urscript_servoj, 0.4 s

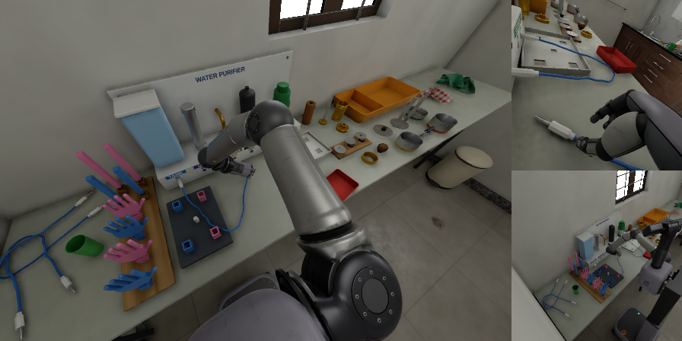R joints 112 9 25 83 111 80 15, 507 -214 52, 31 -32 -90, -71 -71 1, 15, tips 13 20 104, 13 58 105, 5 37 62, -8 34 55. Torso joints 809. Base. Head -29 53. Camera 116 -37 623, 53 -29 -80, -48 -87 0
servoj([1.9576, 0.1589, 0.4415, 1.4438, 1.9304, 1.3926, 0.2695])
rq_move(209)
set_thumb([0.013, 0.020, 0.104])
set_index([0.013, 0.058, 0.105])
set_middle([0.005, 0.037, 0.062])
set_ring([-0.008, 0.034, 0.055])
set_torso([0.809])
set_base([0.000, 0.000, 0.0000])
set_head([-0.5055, 0.9242])

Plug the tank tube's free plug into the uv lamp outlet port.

servoj([1.8903, 0.1666, 0.4133, 1.3948, 1.8559, 1.3161, 0.2169])
rq_move(208)
set_ring([-0.008, 0.034, 0.056])
set_base([0.000, 0.000, -0.0001])
set_head([-0.5082, 0.9237])
